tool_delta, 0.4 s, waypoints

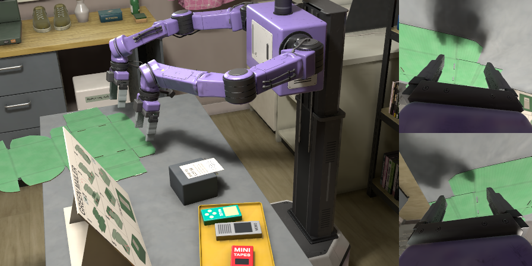R -357 849 1891, -16 98 -14, 44 -5 -90, 94. L -228 848 1627, -21 98 -5, 44 5 -90, 94. Base. Camera 923, -2 47 88, 100 5 0

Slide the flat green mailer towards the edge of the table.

R500499557498500500500 L499503558502500501500 B500500500
